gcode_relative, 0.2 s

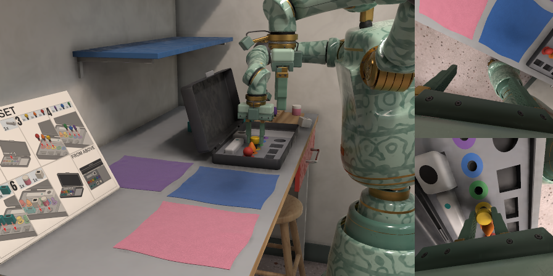R 441 -10 57, 0 0 -100, -98 21 0, 31. L 383 376 267, 0 0 -100, 0 -100 0, 110. Base. Camera 438 1433 469, 11 -96 -27, -99 -11 -1

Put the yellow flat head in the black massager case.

T1 G91 G1 X0.5 Y0.0 Z-6.6 A0.0 B0.0 C0.0 S28.4
